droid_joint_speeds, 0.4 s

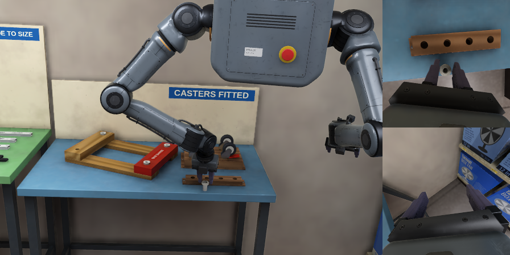R joints -46 14 -3 124 24 -33 -168, 315 -357 159, 71 -28 -65, -34 -94 4, 94. L joints -16 46 -74 116 45 -53 -146, 157 173 46, 37 -3 -93, -8 -100 0, 33. Torso joints 606. Base. Camera -1250 47 761, 93 13 -34, 15 -99 5

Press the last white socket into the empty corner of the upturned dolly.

[0.00, 0.00, 0.00, 0.00, 0.00, 0.00, 0.00, 0.00, 0.00, 0.01, 0.00, 0.03, 0.02, -0.01, -0.02, 1.00, 0.000, 0.000, 0.000, 0.000]
